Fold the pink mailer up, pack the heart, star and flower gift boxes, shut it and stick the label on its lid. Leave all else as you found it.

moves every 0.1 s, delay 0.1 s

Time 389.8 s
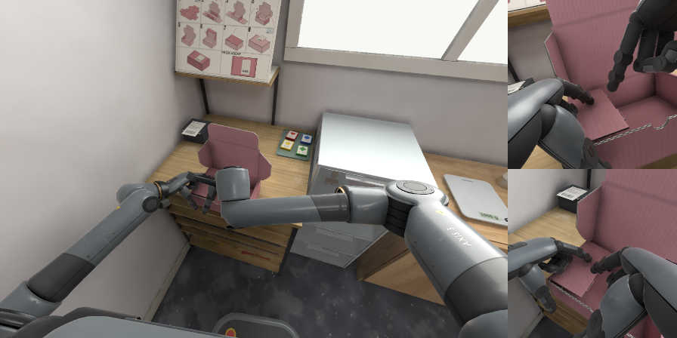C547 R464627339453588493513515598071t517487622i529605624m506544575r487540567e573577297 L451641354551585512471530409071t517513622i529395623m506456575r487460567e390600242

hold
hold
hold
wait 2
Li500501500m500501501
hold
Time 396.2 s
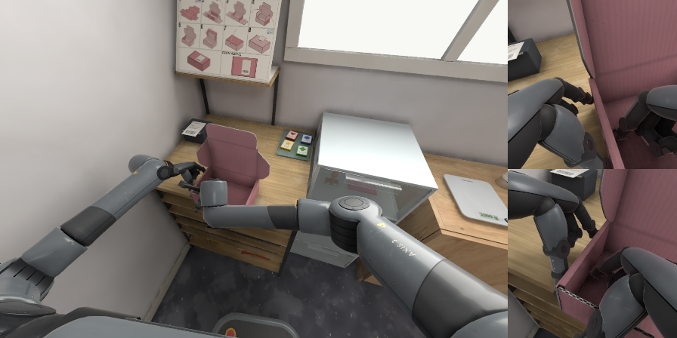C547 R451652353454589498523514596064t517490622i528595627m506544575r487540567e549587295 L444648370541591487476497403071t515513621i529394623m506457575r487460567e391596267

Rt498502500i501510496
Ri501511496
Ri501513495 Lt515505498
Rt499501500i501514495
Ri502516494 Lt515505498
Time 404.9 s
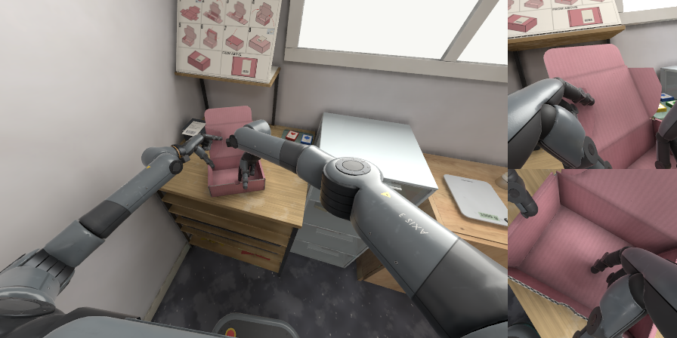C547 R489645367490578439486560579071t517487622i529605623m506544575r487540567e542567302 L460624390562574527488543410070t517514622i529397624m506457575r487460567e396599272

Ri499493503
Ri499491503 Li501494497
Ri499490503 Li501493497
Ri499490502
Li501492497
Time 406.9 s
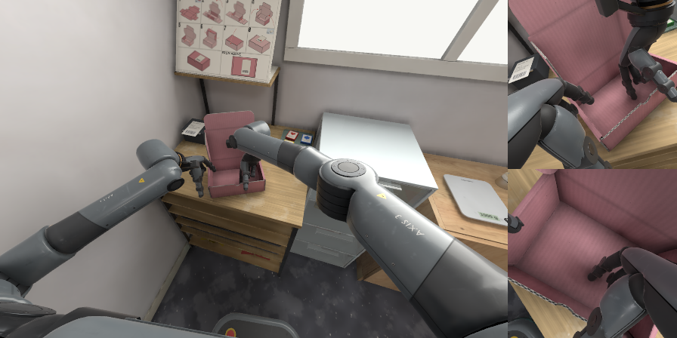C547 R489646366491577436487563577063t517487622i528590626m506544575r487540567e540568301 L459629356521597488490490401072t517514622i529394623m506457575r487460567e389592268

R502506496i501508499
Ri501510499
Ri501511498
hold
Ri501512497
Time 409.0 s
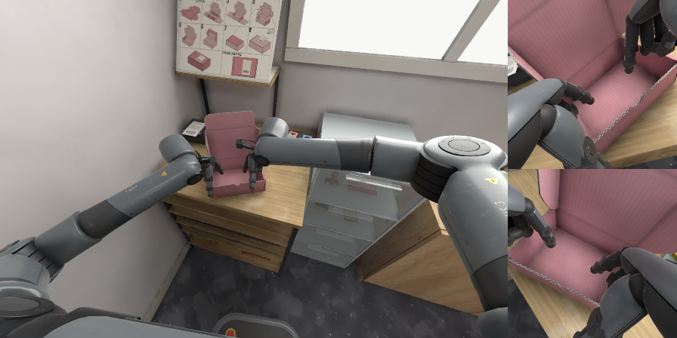C547 R499628360479592467485530594071t517487622i529605624m506544575r487540567e587554298 L467634359514595474493475404072t517514622i529394623m506457575r487460567e399594282

R544490502515501507500 L524522510484499507500
R544492504515501507500 L520523508487500506500
R542495509515500507500 L512523505492500504500
R539497515515500507500 L503521503
R535500520516500506500 L499513501
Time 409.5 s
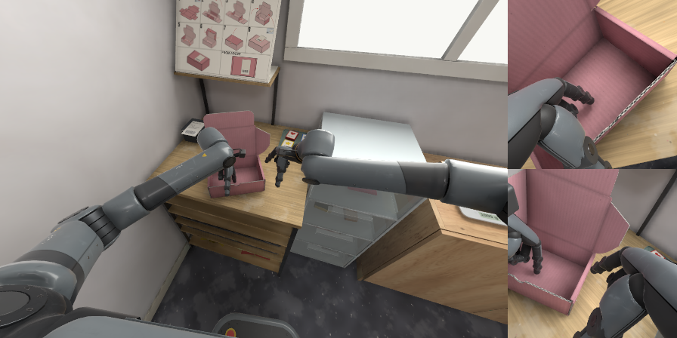C547 R521623364466594494484500599071t517487622i529605624m506544575r487540567e607557281 L476646362505588452497452412071t517514622i529396624m506457575r487460567e413595294

R531503523515500505500
R520505517509500503500e506512490 L499510498
Re502503497 Li500496499
Li500494498
R500501502 Li501493497
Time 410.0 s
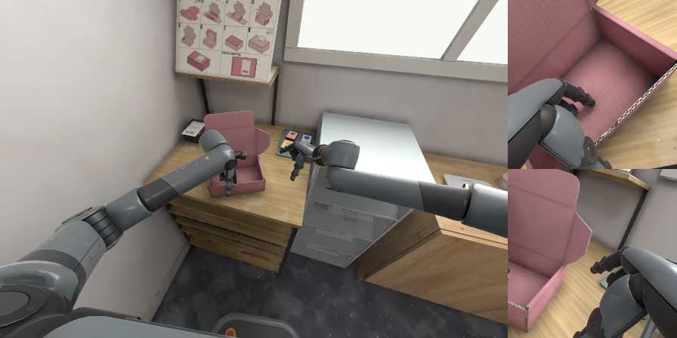C547 R531623372460591510485482597071t517487622i529605624m506544575r487540567e611562277 L476646363506589455497455410069t517513622i529399625m506457575r487460567e413596294

L498509498i501492497
hold
Re499505500 Li501490496
Re500516495
Re499526492 Li501489495
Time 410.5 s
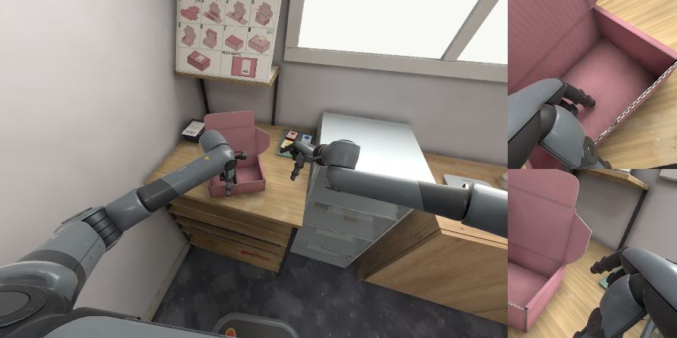C547 R531623372460591510485482597071t517487622i529605624m506544575r487540567e611565276 L476646363506589455497455411069t517514622i529399625m506457575r487460567e413596294

R500502502e497530491 Li501488495
Re495532490
Re492534490 Li501487495
Re489536489
Re486537489 Li501486494
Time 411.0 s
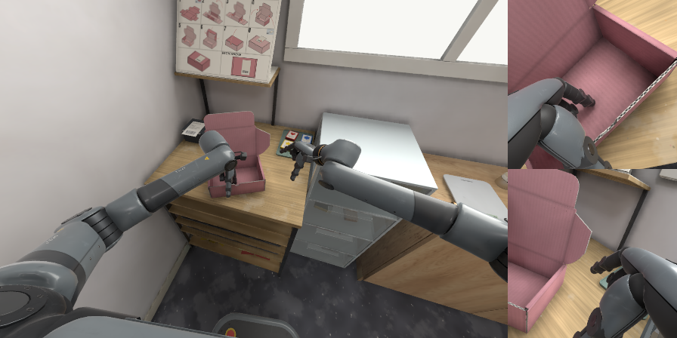C547 R531623372460591510485482597071t517487622i529605624m506544575r487540567e608582271 L476647363506589455497455411070t517514622i529398625m506457575r487460567e413596294

Re482537490
Re478537490 Li501486494
Re474536490
Re470534491
Re477523494
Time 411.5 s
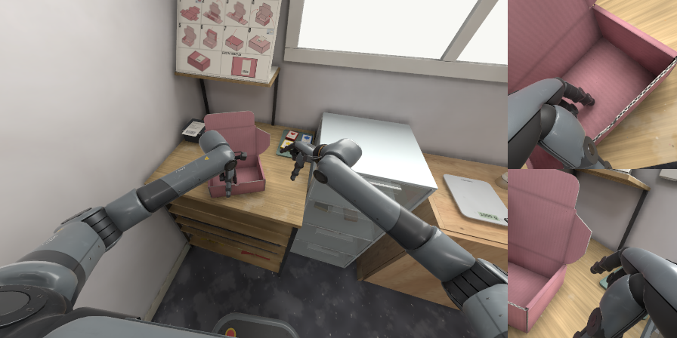C547 R531623372459591510485482597071t517487622i529605624m506544575r487540567e595602265 L476646363506589455497455411071t517514622i529396624m506457575r487460567e413596294

Li501486493
hold
Li501485493
hold
Li501490495
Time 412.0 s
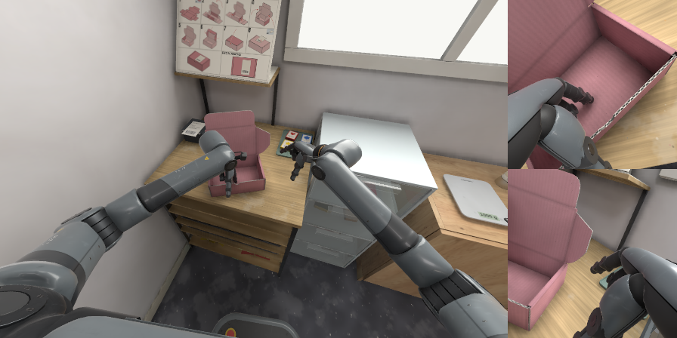C547 R531623372460591510485482597071t517487622i529605624m506544575r487540567e593604265 L476646363506589455497456410073t517514622i529391622m506457575r487460567e413596294

R500501503 Li501493496
R497501519500498500500 L499508503492496500500i500495497
R494501541500494500500 L501506509487492500500i500497498
R493501555500491499500 L502506514483490500500i500498499
R493501558500491499500 L502507514482489500500i500497498
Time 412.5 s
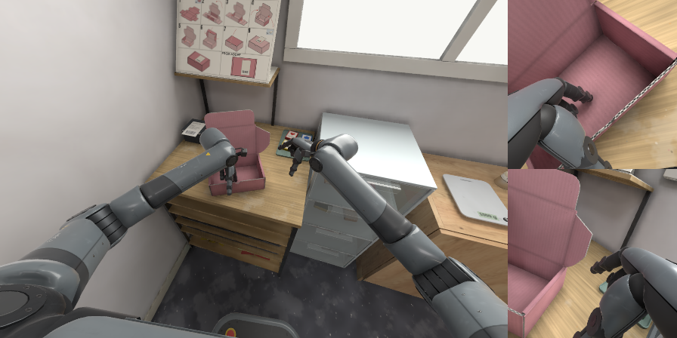C547 R530623383459591508479482596071t517487622i529605624m506544575r487540567e588597278 L477645366510585448503448415072t517513622i529393623m506457575r487460567e418594300

R485501542500493500500 L501508508486492500500
R476502519500496500500
R480504494 L500510498i501486494
R489503477 Li502484494
R496505469 Li502483493
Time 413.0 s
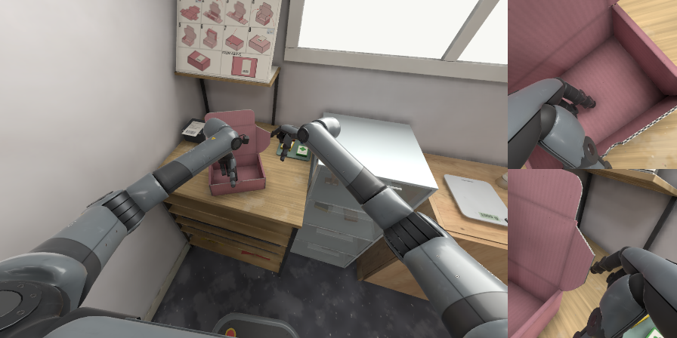C547 R522624394459591504470483594071t517487622i529605624m506544575r487540567e580592286 L479644369516578440509438422068t517513622i528401626m506457575r487460567e424592302

R496506468 Li502483493
R489506471500499502500 Li502483492
R479504475501499504500 Li502482492
R474502485503499506500 L499513497501500500500i502481492
R473499496505498508500 L499517494509500501500i502481491
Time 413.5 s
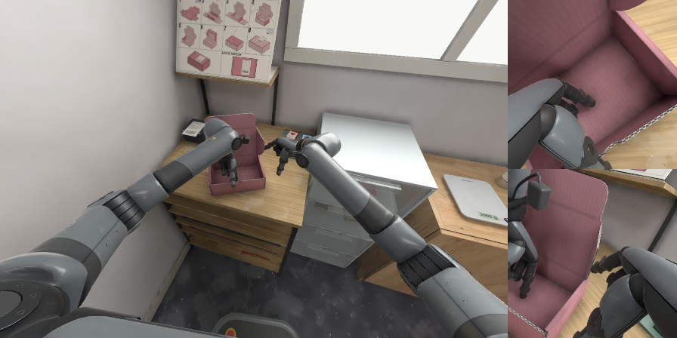C547 R516625378457590506471480593071t517487622i529606623m506544575r487540567e585602274 L479644369515578440510438422069t517514622i529399625m506457575r487460567e423592303

R488498503502498504500 L500519492514501502500i502480491
R511500507497500496500i500499500 L500520491514501502500i502479491
R523492512495501493500 L500520492514501501500i502478490
R522479516495501494500 L499521492514500502500
R515466518i500501500 L499519492514500502500i501494496e486508480
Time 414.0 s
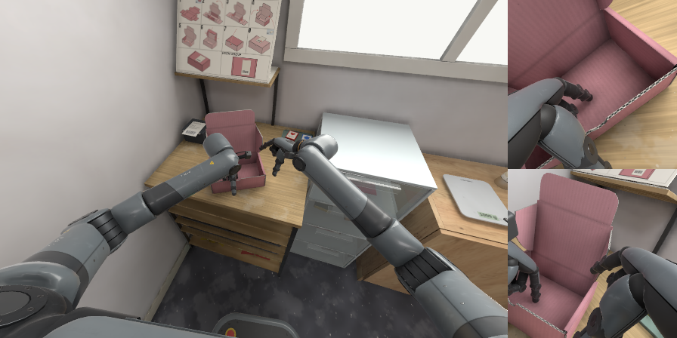C547 R516621379457590505470480593071t517487622i529604624m506544575r487540567e586599277 L479649366512594470511468406077t517514622i530383618m506457575r487460567e412599290

R510460517499500498500 L498517490514500501500i500497498e487507481
R509457517 L499514491509500501500i500499499
R509457517 L500511493i500500499
R506470512 Li500501500
R503489505 Li500502500
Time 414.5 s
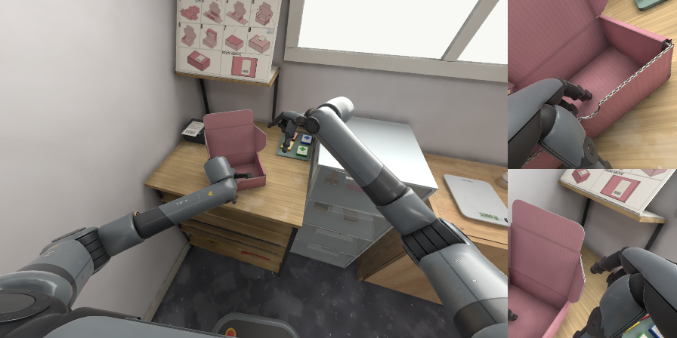C547 R522599387459591504470482594071t517487622i529605624m506544575r487540567e586588286 L479652364510599489511488401076t517513622i530387620m506456574r487460566e408601285

R502500501 L500509497498500500500i500503501
R501501501 Li499504501
Li499505502
Li499505502
R499501502 Li499506502
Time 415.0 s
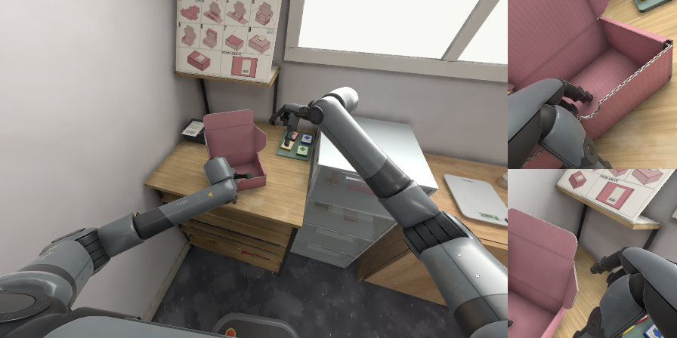C547 R522598387459591504470483594071t517487622i529605624m506544575r487540567e586587286 L479652365510599490511489401074t517513622i530390622m506456575r487460567e408601284

R491496516499499497500 L500509495i499506502m500501501
R480490534498497494500 Li499507503
R470487540497496492500 Li499507502
R467489537497497492500 Li499507503
R466493519498499494500 Li499508503
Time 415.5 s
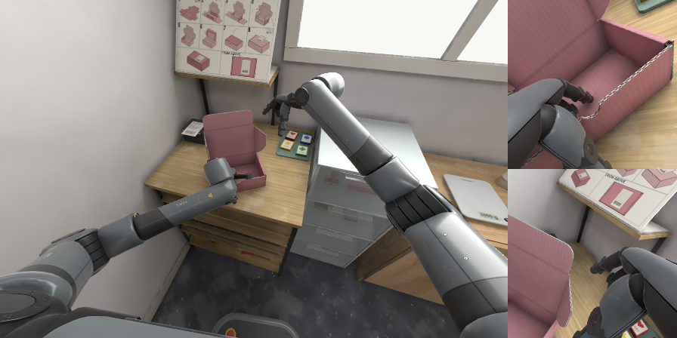C547 R513594400467594499464489593071t517487622i529605624m506544575r487540567e569572300 L479652364510599491511490401073t517513622i529391622m506456575r487460567e408601284

R465498498500500497500 Li499509503
R474500482 Li499510503
R485499473
R495499469 Li499511504
R500501467e524518487 Li499512504
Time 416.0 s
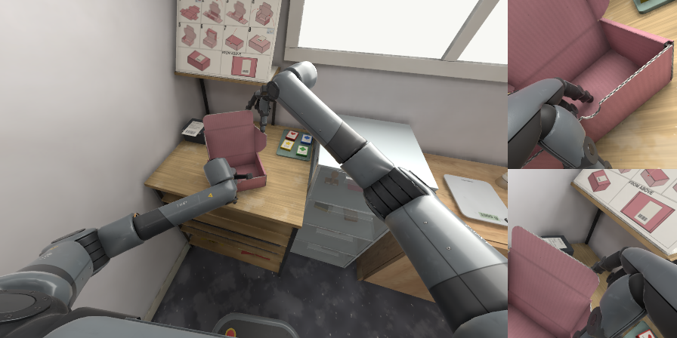C547 R500592394471596498463491593071t517487622i529605624m506544575r487540567e569576299 L479652365510599491511490401073t517513622i529391622m506456575r487460567e408601284

R504504467 Li499513504
R506507468 Lm500500499
R507511468 Li498513504
R507514469 Li498514504
R506519473
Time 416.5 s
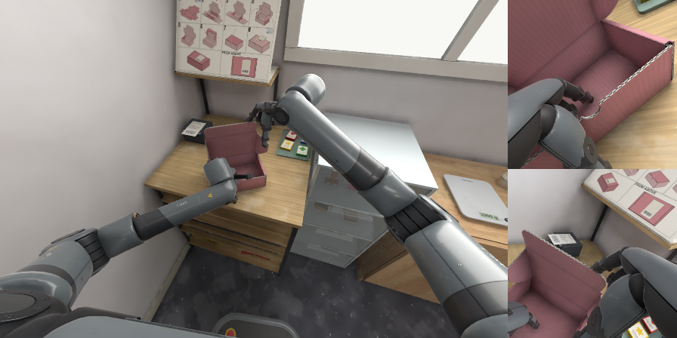C547 R503595376471596499464490593072t517487622i529607623m506544575r487540567e581587289 L479652365510599491511490401073t517513622i529392623m506456575r487460567e408601284

R505525478 Li498514504
R502531490500499500500i499495502 L499510496495500500500
R499533504502499501500 Li498514503
R496532517505499502500i499492503
R495530525508500503500i499490504 Li498514504
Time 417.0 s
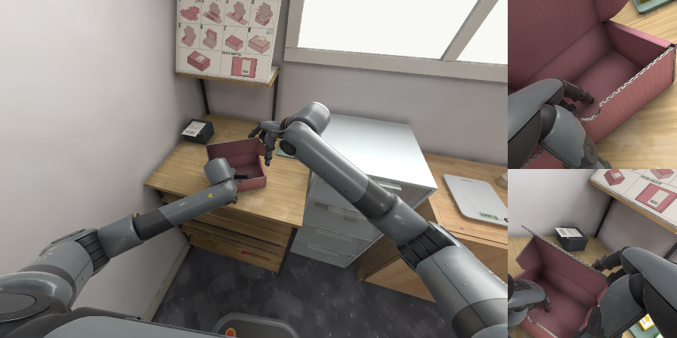C547 R504605371468595504464484592074t517487622i530611621m506544574r487540567e584595282 L479652365510599491511490401072t517513622i529394623m506456575r487460567e408601285

R492530529509500503500i499489504
R489526530510499503500i499488504m500501502 L498510498
R490521527510499503500 L498510497
R491519523508499502500i499492503 Li499513503
R502508508500499500500i500497501 Li499512503
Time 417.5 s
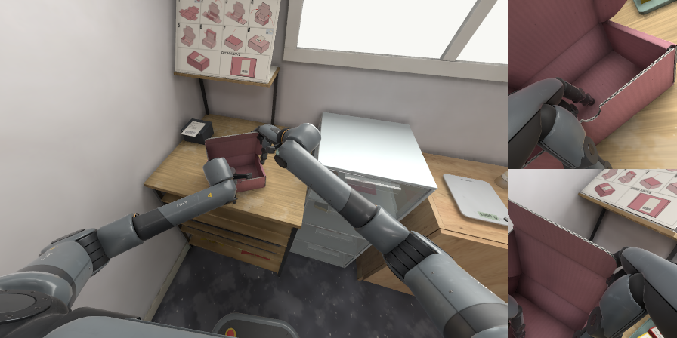C547 R501614385460588524467461586068t517487622i528600625m506543574r487540567e577599281 L478652365510599491512490401071t517513622i529396624m506456574r487460567e408601284

R517498492490498498500i500499500m500502503
R532491489487498499500i500499500
R541487491488499500500i500501500m500501500
R546492493488499500500i500503499m500500499 L499511496i499510502
R545494496489498501500i500503499m500499499
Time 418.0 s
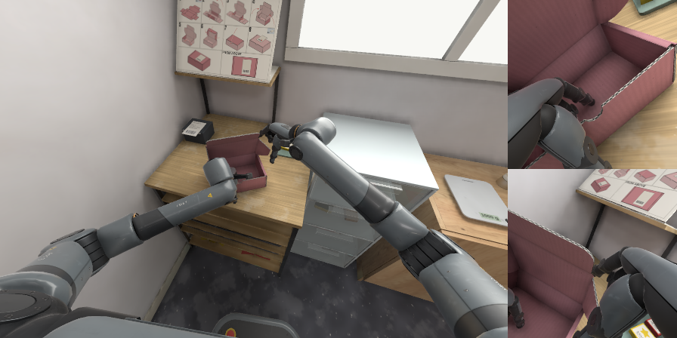C547 R515610380460591510465475590068t517487622i528599626m506545576r487540567e590593279 L479652365511599491511490401070t517513622i529397625m506456575r487460567e408601284

R530496500493499501500i500505498m500499499 Li499509502
R512499502i500506498
hold
Li499510502
Li499511502
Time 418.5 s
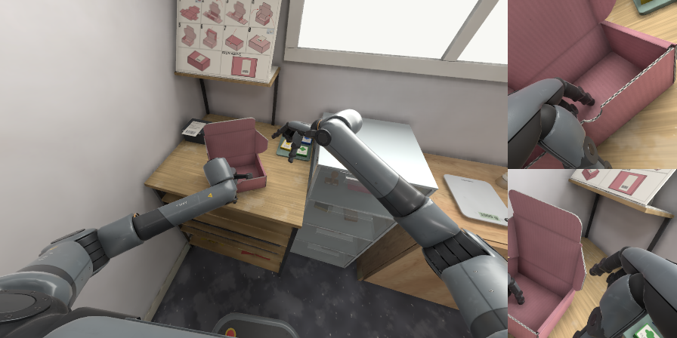C547 R525609379459591502464482591070t517487622i529603625m506544575r487540567e594590278 L479652365511599491511490401070t517513622i529397624m506456574r487460567e408601284

R500501502
Li499512503
R501501503 Li498513503
hold
hold
hold
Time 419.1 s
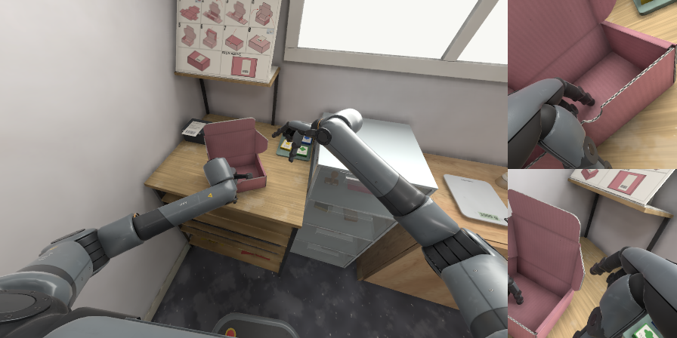C547 R526609379459591502464482591070t517487622i529603624m506544575r487540567e594590279 L479652365510599492511490401070t517513622i529397624m506456574r487460567e408601284

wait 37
R490487514498500497500 L499515496
R481472527497500494500 L499518496
R476465533498500493500 L499519496
R476469532498500493500
R473477521498500494500
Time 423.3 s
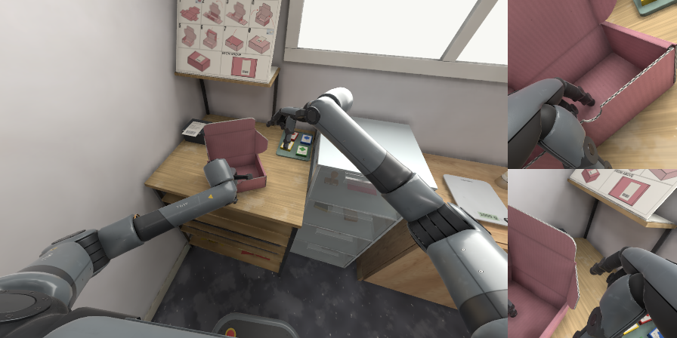C547 R518597390466594499462488592070t517487622i529603624m506544575r487540567e583578294 L479652366511599493511492401070t517513622i529398624m506456574r487460567e408602284

R469488507499500496500
R468497495
R471503486e497504500
R482506480
R493508476
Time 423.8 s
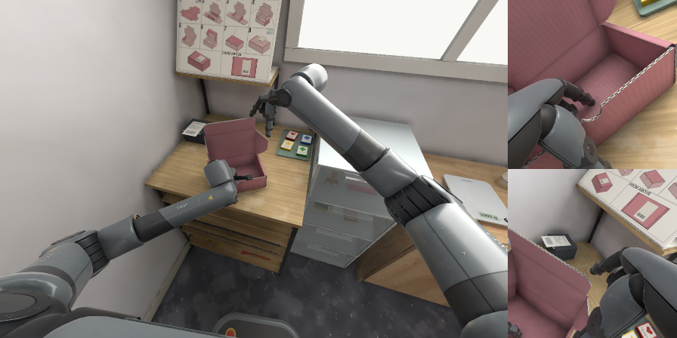C547 R503592388471596498462491592070t517487622i529603624m506544575r487540567e578576297 L479652366511599494511493401070t517513622i529398625m506456574r487460567e408602284

R500509475
R504511475
R506513477
R505514478i500502499
R505517481i500502499
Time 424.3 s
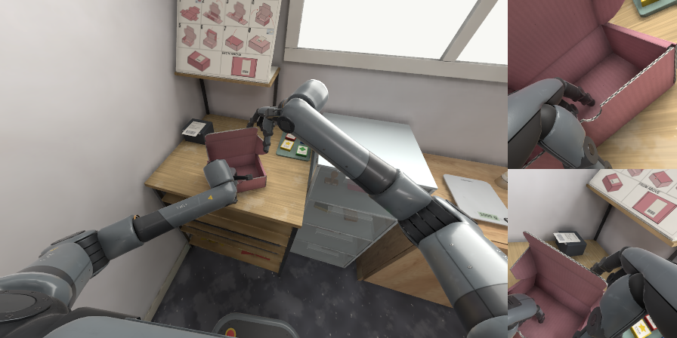C547 R503595374471596498462490592070t517487622i529604624m506544575r487540567e585583291 L479652366511599494512493401070t517513622i529398625m506456574r487460567e408602284

R504518485
R502513493i500502499
hold
R500505502
Ri500499500
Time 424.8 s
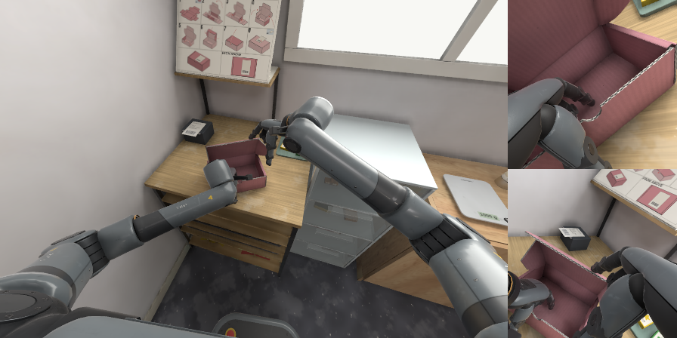C547 R505600367470595499462489592072t517487622i529607623m506544575r487540567e589588285 L479652366511599494512493401070t517513622i529398625m506456574r487460567e408602284

hold
Ri500498501
hold
Ri500497501
hold
Ri499495502
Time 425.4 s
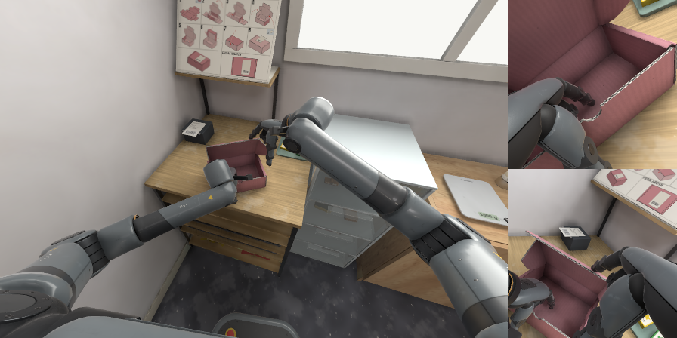C547 R505600367470595499462489592073t517487622i529609622m506544575r487540567e589588285 L479652366511599494512493401070t517513622i529398625m506456574r487460567e408602284

Ri499494502
Ri499493503
Ri499492503
hold
Ri499493502
Ri499493502
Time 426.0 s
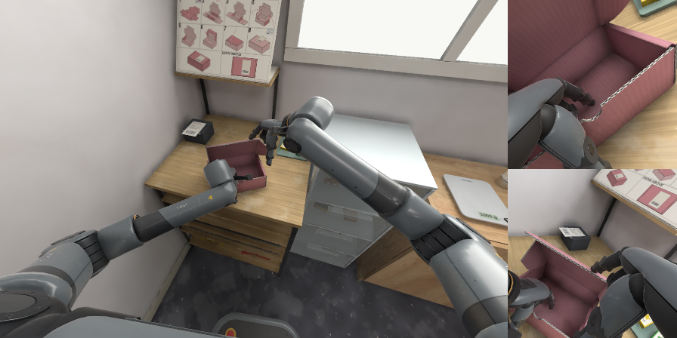C547 R505600367470595499462489592071t517487622i529607623m506544575r487540567e589588285 L479652366511599494511493401070t517513622i529398625m506456574r487460567e408602284

hold
hold
Ri499493503
hold
Ri499492503
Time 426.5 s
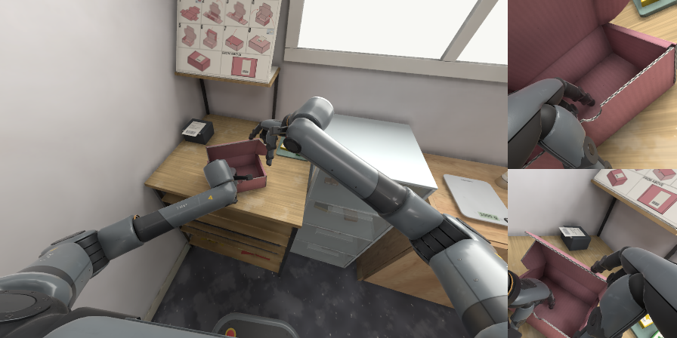C547 R505600367470595499462489592071t517487622i529605624m506544575r487540567e589588285 L479652366511599494511493401070t517513622i529398625m506456574r487460567e408602284

hold
hold
hold
hold
hold
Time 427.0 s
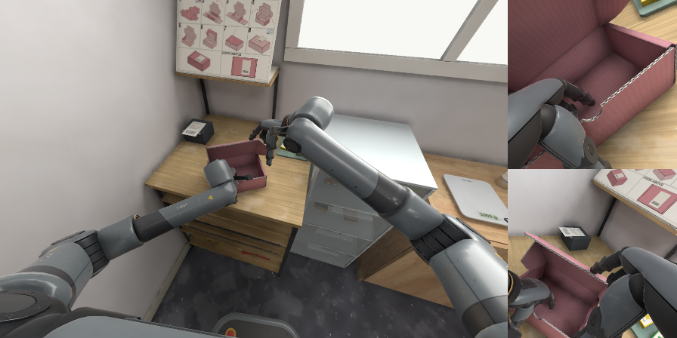C547 R505600367470595499462490592071t517487622i529605624m506544575r487540567e589588285 L479652365511599494511493401070t517513622i529398625m506456574r487460567e408602284

Ri499494502
hold
R502507501i499495502
R507515497
R509523495
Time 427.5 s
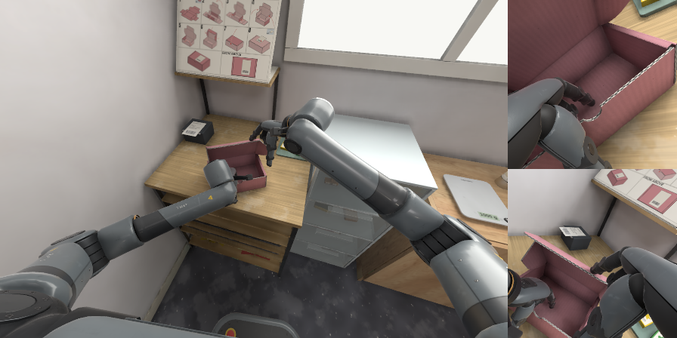C547 R506602365470595499462489592071t517487622i529605624m506544575r487540567e591589283 L479652365511599494511493401070t517513622i529398625m506456574r487460567e408602284

R507529498500500500500
R504530505502500500500
R501529512504500501500
R498525518506500502500
R496517523506500503500i500499500
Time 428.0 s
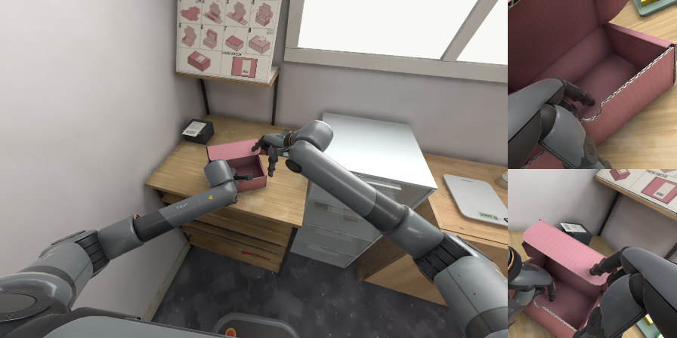C547 R507614368467594506461481590068t517487622i528600625m506544575r487540567e590595278 L479652366511599494511493401070t517513622i529398624m506456574r487460567e408602284

R495511527506501503500
R495507530507501503500i500503499
R495507530507501502500i500505498
R494507529507501502500i501506498 L498517496
R494509527506500503500i501506498
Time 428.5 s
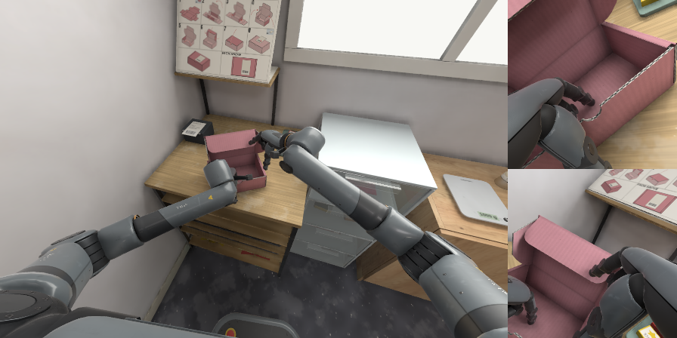C547 R503616381462590519463466587068t517487622i528600625m506544575r487540567e584597281 L479652365511599494511493401070t517513622i529397624m506456574r487460567e408602284

R494509526506500502500i501507498
R495508522505501502500
R497506514i500504498
hold
R499504504499500499500i500499500
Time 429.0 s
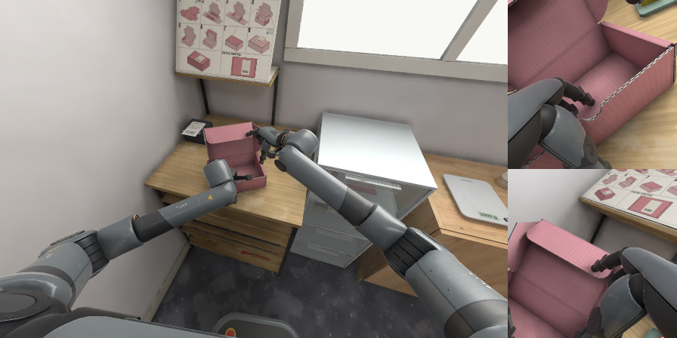C547 R501617388459587526465458584073t517487622i529609622m506544575r487540567e580597283 L479652365511599494511492401070t517513622i529397624m506456574r487460567e408602284

Ri500498501
Ri499497502
Ri499496502
Ri499495502
R501504503 L499518496
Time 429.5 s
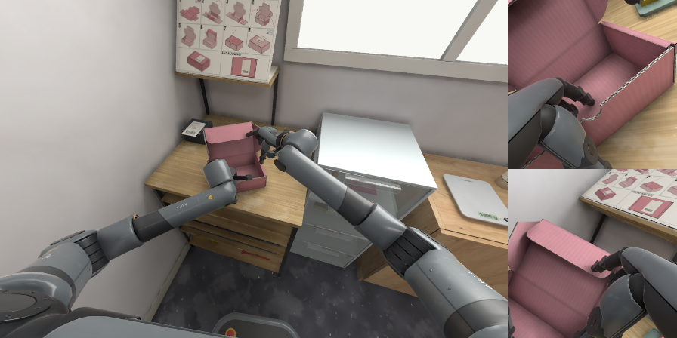C547 R501618388459587526465458584072t517487622i529607623m506544575r487540567e579597283 L479652365511599494511492401070t517513622i529397624m506456574r487460567e408602284

Ri499496502
hold
R500504504i499496502
hold
hold
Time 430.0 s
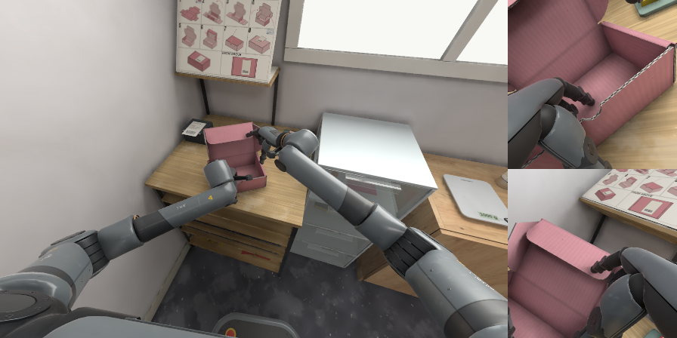C547 R501617388459587526464458584071t517487622i529605624m506544575r487540567e580597283 L479652365511599494511493401070t517513622i529397624m506456574r487460567e408602284

Ri500497501
hold
Ri500499500
hold
hold
Ri500502499
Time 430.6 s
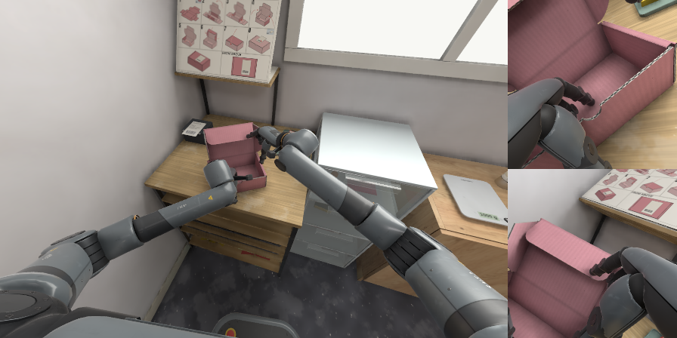C547 R501617388459587526464458584069t517487622i529601625m506544575r487540567e580597283 L479652365511599494511493401070t517513622i529397624m506456574r487460567e408602284

Ri500503499
Ri500504499
Ri500505498
hold
Ri500503499
hold
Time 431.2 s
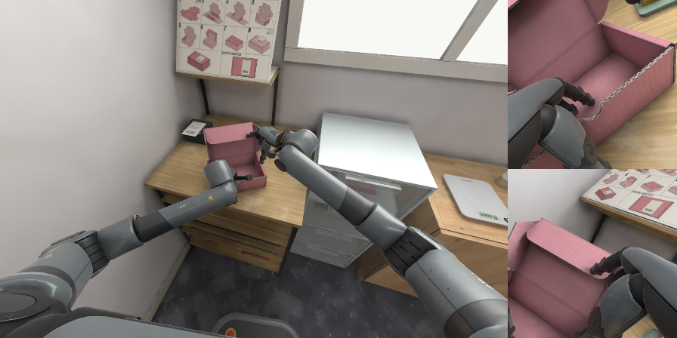C547 R501618388459587526464459584070t517487622i529604624m506544575r487540567e580597283 L479652365511599494511493401070t517513622i529397624m506456574r487460567e408602284

hold
Ri500502499
hold
Ri500500499
R500503503
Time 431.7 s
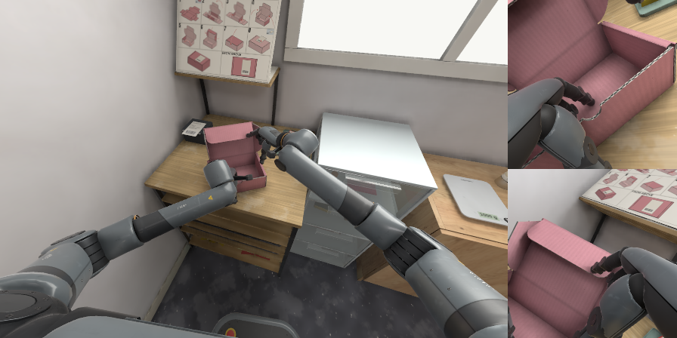C547 R501618388459587526464459584071t517487622i529606624m506544575r487540567e580597283 L479652365511599494511493401070t517513622i529397624m506456575r487460567e408602284

R507496495495500499500
R518487483490499499500
R529483481487499499500
R538487487487499500500e532478496
R542491494488498500500e529478496
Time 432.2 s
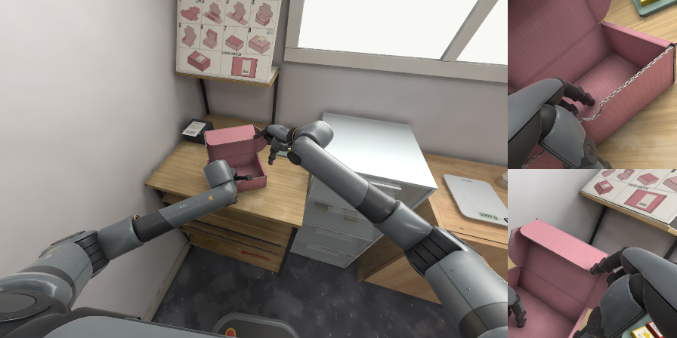C547 R513612380460591512463472589070t517487622i529603624m506544575r487540567e591591281 L479652365511599494511493401070t517513622i529397624m506456574r487460567e408602284

R544493498488498501500i500503499e524480496
R531496500492499501500
R514499502i500502499
hold
hold
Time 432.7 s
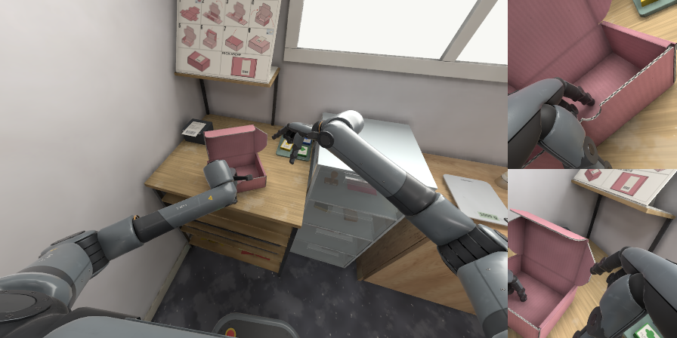C547 R526609378459591501462481591069t517487622i529602625m506544575r487540567e599586279 L479652365511599494511493401070t517513622i529397624m506456574r487460567e408602284

R499502503499500500500
hold
hold
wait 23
R496517521
R491531538
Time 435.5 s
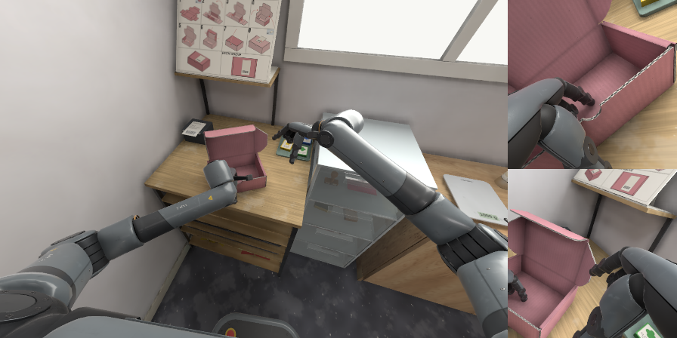C547 R525611381459591501462482591069t517487622i529601625m506544575r487540567e596586281 L479652366511599494512493401070t517513622i529397624m506456574r487460567e408602284

R488536543 L499517497
R487533534
R487522508
R487511482
R486505473502500502500
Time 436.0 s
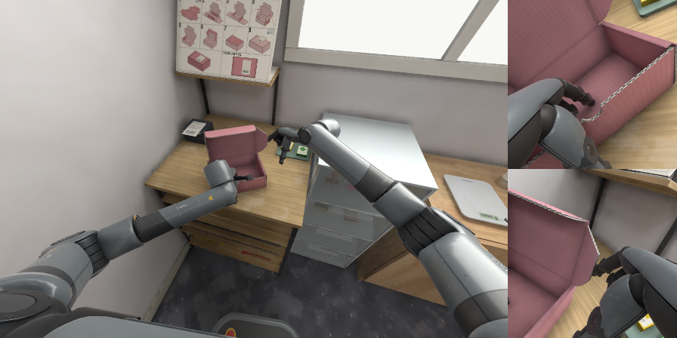C547 R519624388459591500462482591069t517487622i529601625m506544575r487540567e586589286 L479652365511599494511493401070t517513622i529398624m506456574r487460567e408602284

R481505476502499505500i500505498
R474502489504498509500i500506498
R469498503506497512500
R471496516506497512500i500506498
R474497525505497510500 L498517496
